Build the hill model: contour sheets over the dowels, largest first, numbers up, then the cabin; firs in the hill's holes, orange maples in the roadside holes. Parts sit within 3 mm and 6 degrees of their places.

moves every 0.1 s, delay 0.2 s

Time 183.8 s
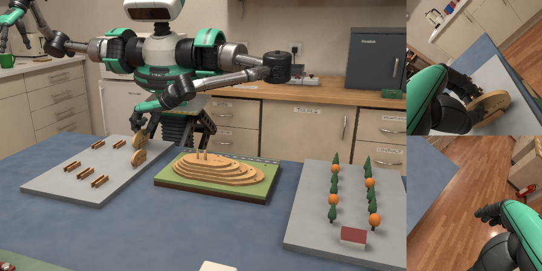C521 R335536565499600501466500406096t515488623i521606624m504606625r487607622l472604602e335542653 L449600523470595502589528464006t518456622i522434627m503436626r490460566l479461560e560553544

L500499500t500489496i500506499
L500492500t500488495
L500484500t499488495i500506498
L501478499499501499500t499487494e499490499
L504476497497502498500
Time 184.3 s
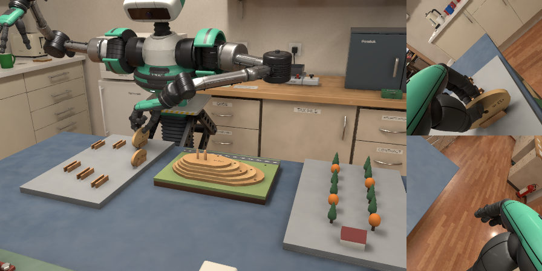C521 R335536565499600501466500406096t515488623i521606624m504606625r487607622l472604602e335542653 L449597523470595502589528463003t518454622i522436627m503436626r490460566l479461560e560552544

L510481491491507496500
L517489485485512493500
L520493482482514491500
L521495481480515491500
L521496482480515491500
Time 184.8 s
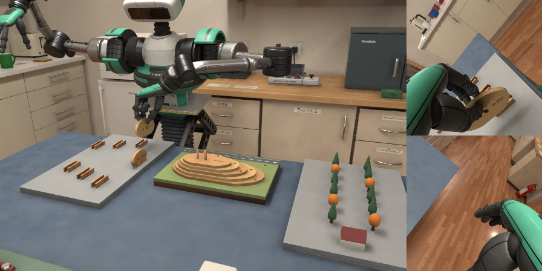C521 R335536565499600501466500406096t515488623i521606624m504606625r487607622l472604602e335542653 L456589517479597486583511446002t518453622i522435626m503436626r490460566l479461560e559548544

L522496482480515490500
L522496481480515490500
L522496481481515491500
L522496481481515491500
L522497481480515491500
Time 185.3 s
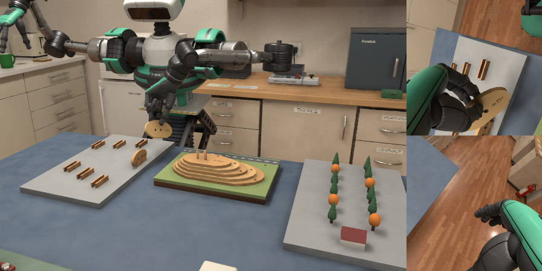C521 R335536565499600501466500406096t515488623i521606624m504606625r487607622l472604602e335542653 L468586505486589456563474427002t518453622i522435626m503436626r490460566l479461560e560545545

L522497481480515491500
L522497481480514490500
L523497481480514490500
L523498481480515491500
L523497481480515491500
